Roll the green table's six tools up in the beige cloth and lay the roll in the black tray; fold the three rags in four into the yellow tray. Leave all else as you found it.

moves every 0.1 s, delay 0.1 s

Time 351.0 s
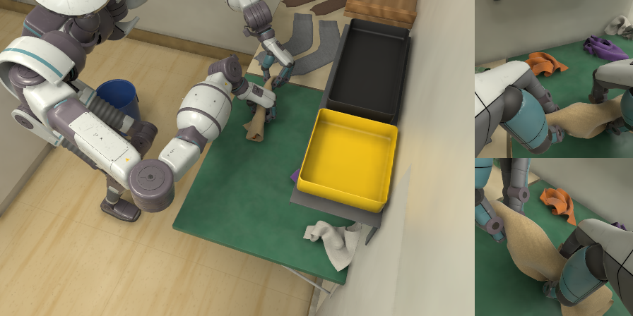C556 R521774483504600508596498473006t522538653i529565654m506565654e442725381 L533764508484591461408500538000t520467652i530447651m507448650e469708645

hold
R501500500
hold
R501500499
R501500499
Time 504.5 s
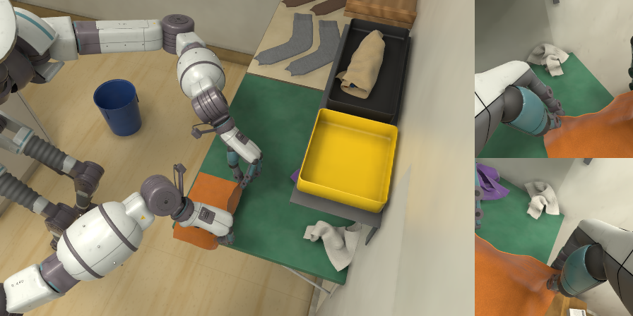C556 R484759363510599503594491467000t519548654i526562654m505561655e359723302 L500757405497594466406509533000t521447653i534436655m505440654e445730543

R485501505498500493500 L483501506498500493500
R485502505498500493500 L483502506498500493500
R485503505497500493500 L483503506499500493500
R484504506497500492500 L482505506499500492500
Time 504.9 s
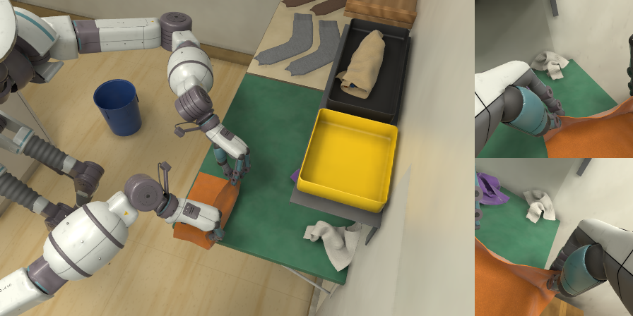C556 R479760365521598500592480467000t519548654i526562654m505561655e353726299 L494758407507593463408520532000t521447653i534436655m505440654e442733549

R484505506497500492500e485506494 L482506506498500492500e492508514
R484506505497500492500e485506494 L482508506498500492500e492508514
R485507506497500492500e486508495 L483507506498500492500
R485508505498500492500 L483509506498499492500
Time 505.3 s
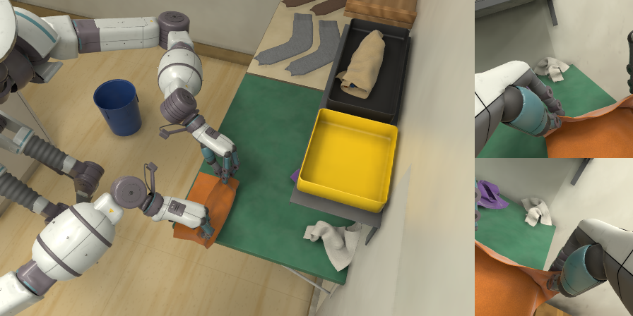C556 R472761367532595496589468468000t519548654i526562654m505561654e347729297 L486760409518590461411532532000t521447653i534436655m505440654e439737554

R486507505498500493500 L484508505498499492500
R486508505497500493500 L485508505499500492500
R487507504497500493500 L486508505499500492500
R488508504498500493500 L486509505498500493500
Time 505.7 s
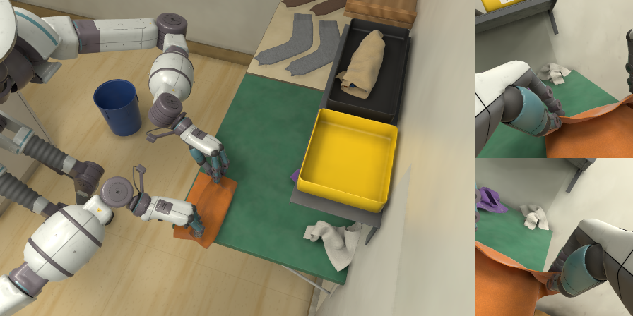C556 R467764369542590492585458470000t519548654i526562654m505561654e341734296 L480763412529587459415543530000t521447653i534436655m505440654e435742558

R488508505498500493500 L486509505498499493500
R488509505497500492500e490509499 L486509505498499492500e492511507
R488509504497500492500 L486510504498500492500
R489509504497500493500 L487511504499500493500
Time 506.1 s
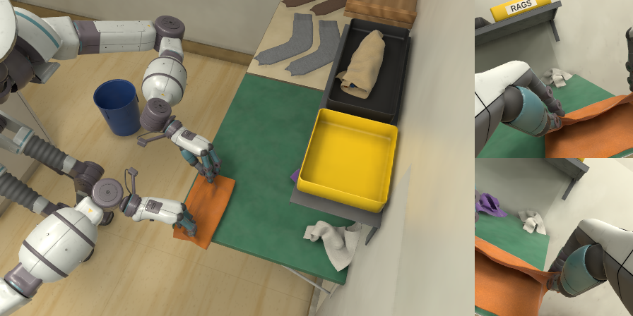C556 R462767371552585489580447472000t519548654i526562654m506561654e337738295 L475766414538582457420553528000t521447653i534436655m505440654e431747561

R489509504498500494500 L487511504499499493500
R490508504498500494500 L489510504498499493500
R491508503498500494500 L490509503498499494500
R493507502498500495500 L492508503499499495500
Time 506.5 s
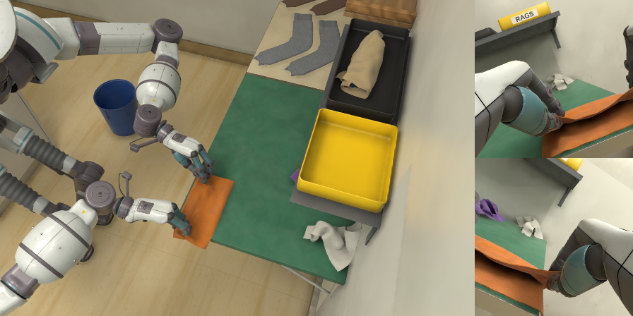C556 R458770372559579486575440473000t519548654i526562654m506561654e333743295 L470770415546576455425561526000t521447653i534436655m505440654e427753563

R495505501499500497500 L494506502
R497503501499500498500 L497504501500500498500
hold
R500501500500500499500
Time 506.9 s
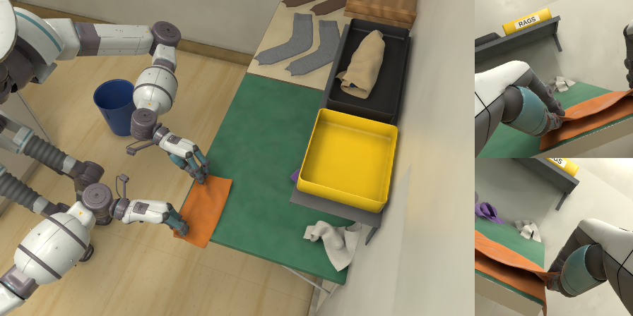C556 R456772373562577485572436475000t519548654i526562654m506561654e332745296 L468772416550574455428564525000t521447653i534436655m505440654e426756564

hold
hold
Li495517492m501508496
Rt505520492i503488495m501497497 Lt502484494i495511495m501502498
Rt503504497i503503499m500508499 Lt501501498i497499498m501491500
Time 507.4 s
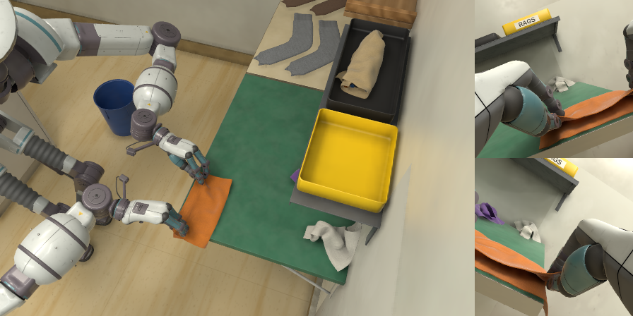C556 R457772373563576485572436474000t519547654i527562654m506561654e331745296 L468772416550574455428564525000t521447653i533435655m505440654e426756564

Rt502493499i503509499m500514500 Lt501513500i497488499m501486500
Rt502490500i502515500m500516501 Lt501516501i498488499m500484501
Rt502489500i501516500 Lt501516501i498488499m500488500
Rt501495500i501509501m500505500 Lt500507501i499495501m500495501
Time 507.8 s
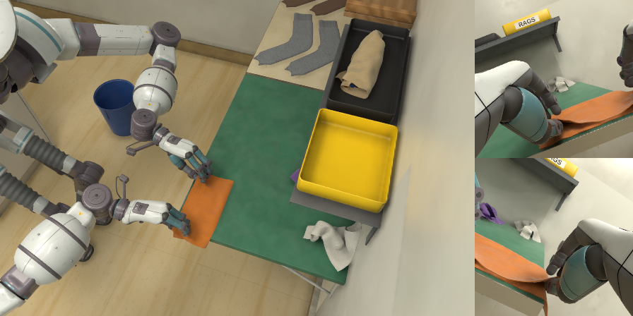C556 R457772372563576485572435474016t521540653i530575654m506577654e331745296 L468772416550574455428564526017t521460653i530423654m506424654e426756564

Rt500498500i500502500m500501500 Lt500501500i500500501m500499500
Rt500499501
hold
R500500500
R500500500 L500499500
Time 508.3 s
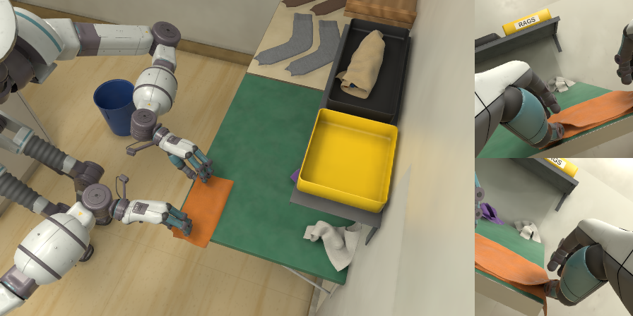C556 R456772373563576485572435474018t521539653i530578654m506578654e331745296 L468772416550574455428564526019t521462653i530423655m506422654e426756564

R500499500
L499499500
R500499500 L499499500
R500499500 L500498500
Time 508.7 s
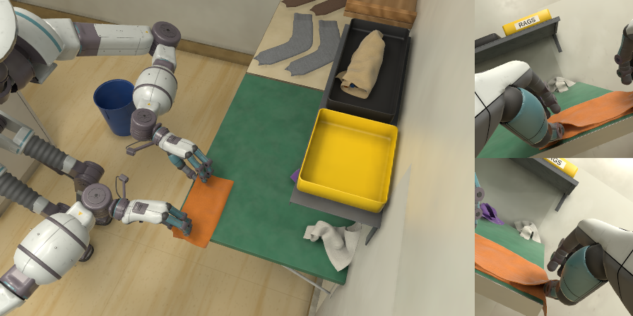C556 R456772373563576485572436474019t521538653i530578654m506578654e331745296 L468772416550574455428564525019t521462653i530423655m506422654e426756564

L500498500
R500499500
L500499500
R500499500 L500499500e502496501
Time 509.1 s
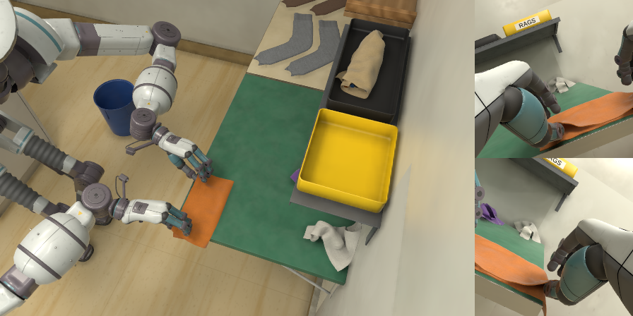C556 R456771373563576485572435474019t521538653i530578654m506578654e331744295 L468771416550574455428564525019t521462653i530423655m506422654e426755563

R499499500 L499499501
R498499501 L498499501
R496500501 L497499501
R494500502500499500500 L495499502
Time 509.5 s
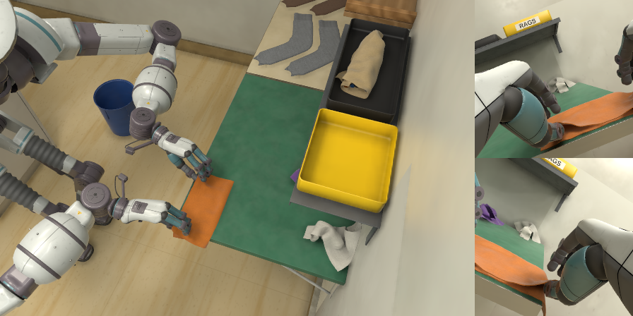C556 R456771373563576485572435474019t521538653i530578654m506578654e331744295 L467771416550574455428564526019t521462653i530423655m506422654e426754564

R492500502i500500501e495496497 L493500503
R490500503500499500500 L491499504
R488500503500499499500t500499500i500501500m500501500 L490500505
R487501504500498500500 L489500505
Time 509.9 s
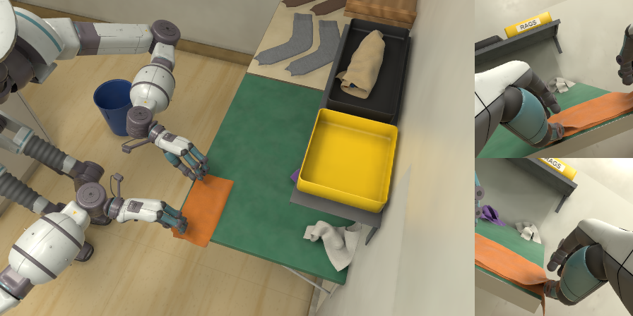C556 R452771374564576486572435476019t521538653i530578655m506578654e328744294 L464770418550574455428564525019t521462653i530423655m506422654e425755565

R487500503 L489500505t500501500i500499500
R487500503500499500500 L489499505
R487501503500499499500 L489500505e498498504
R489501503500498499500 L491500504
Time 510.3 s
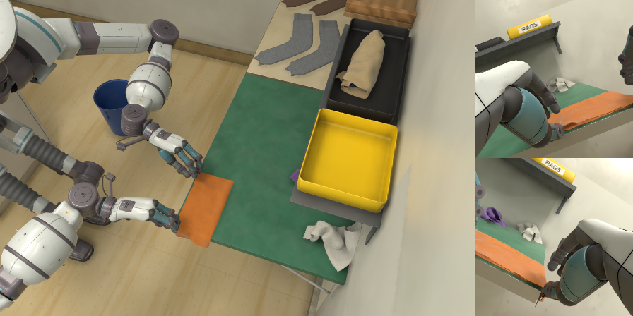C556 R446771375564576487572435477021t521537653i530578654m506579654e324744293 L459770420550574455428564525020t521462653i530422655m506422654e424755567

R491500503 L492500503
R493500501 L494500502
R496500501 L496500502
R498500501
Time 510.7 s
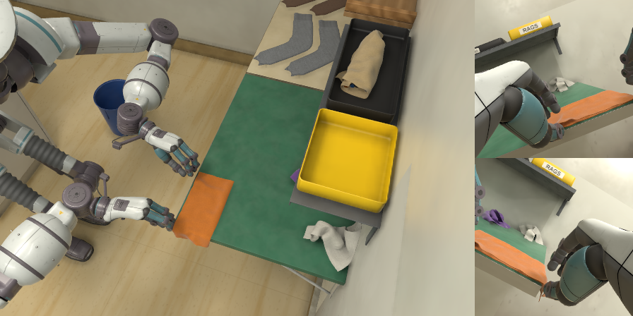C556 R443771376565575488572434478021t521537653i530578654m506579654e322744293 L456770421550574455428564525020t521462653i530422655m506422654e423755568

Re502497499
hold
hold
hold
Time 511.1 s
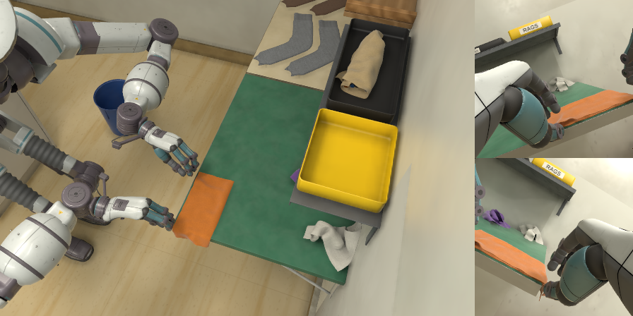C556 R443771376565575488572434478021t521537653i530578654m506579654e323743293 L456770421550574455428564525020t521462653i530422655m506422654e423755568

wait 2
R499500499500498500500t500499500i500501500m500501500
R499500498500497500500t500498500i500502500m500502500
R498500496500495501500
R497500494500493501500
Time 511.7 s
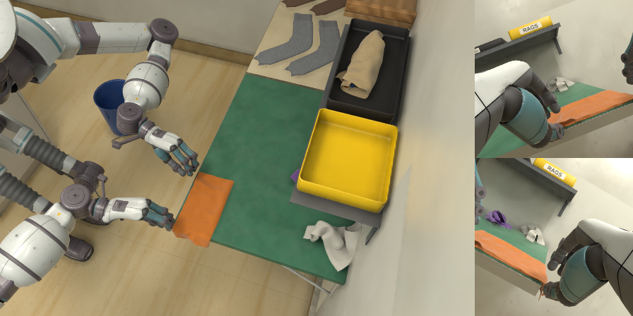C556 R443771376565576491573435481024t521536653i530580654m506580654e320741292 L456770421550574455428564525020t521462653i530422655m506422654e423755568

R495499493500490502500t500499500i500501500m500501500
R494499492501488502500t500498500i500501500m500501500
R494499491501487502500
R495500491501487501500i500501500m500501500
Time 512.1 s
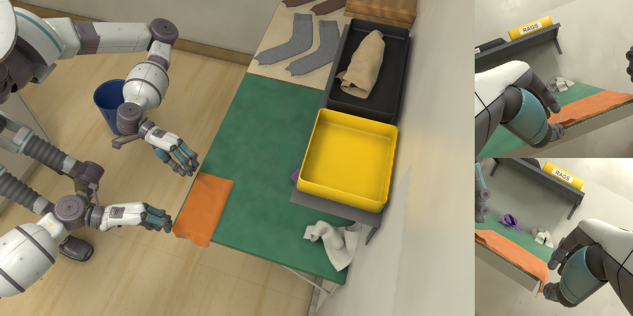C556 R440771373563577501577437492026t521534653i530581654m506581654e308734288 L456770421550574455428564525020t521462653i530422655m506422654e423755568

R495500490501486501500i500501500m500501500
R495500490501486502500t500499500i500502500m500502500
R495499490501487501500
R496500490501488501500
